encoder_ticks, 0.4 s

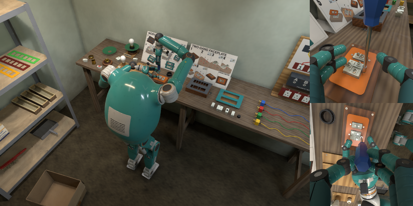R joints 116 28 -68 82 100 -98 -116, 453 63 1045, 0 0 -100, -96 -28 0, 12, tips 0 -15 145, 12 17 146, -12 12 146. L joints 26 39 -12 120 80 -52 53, 456 72 914, 38 -87 -33, -92 -39 -1, 50, tips 0 34 145, 12 -33 147, -12 -33 147. Torso joints 450. Base. Camera -874 -666 2171, 59 34 -73, 50 -87 0
3365,2368,1269,2981,3190,935,728,12,0,-15,145,12,17,146,-12,12,146,2339,2487,1914,3410,2961,1460,2655,50,0,34,145,12,-33,147,-12,-33,147,450,0,0,2048

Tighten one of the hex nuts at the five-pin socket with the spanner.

3342,2366,1301,2997,3161,919,290,0,0,2,137,12,0,139,-12,1,141,2337,2487,1913,3409,2962,1460,2654,51,0,35,145,12,-33,146,-12,-33,146,450,0,0,2048
